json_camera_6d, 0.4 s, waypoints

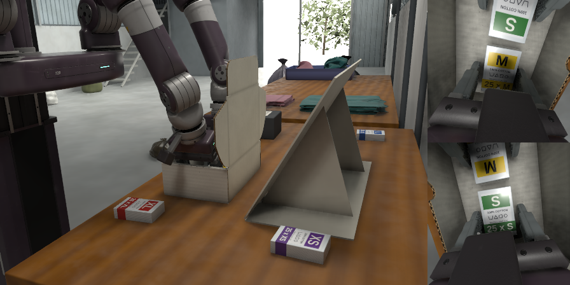R -22 82 854, 19 80 57, 92 6 -39, 66. L 21 55 947, -3 99 11, -92 -7 39, 66. Base. Camera 330, -4 -96 -27
{"right": {"position": [-0.022, 0.082, 0.854], "rotation": [0.348, -0.600, 0.721, 0.918, 0.061, -0.392], "gripper": 0.066}, "left": {"position": [0.021, 0.055, 0.947], "rotation": [-0.395, 0.089, -0.914, -0.918, -0.074, 0.389], "gripper": 0.066}, "base": [0.000, 0.000, 0.000]}

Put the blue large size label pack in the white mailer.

{"right": {"position": [-0.029, 0.015, 0.828], "rotation": [0.348, -0.597, 0.723, 0.918, 0.059, -0.393], "gripper": 0.066}, "left": {"position": [0.022, -0.036, 0.940], "rotation": [-0.321, 0.087, -0.943, -0.947, -0.043, 0.318], "gripper": 0.066}, "base": [0.000, 0.000, 0.000]}
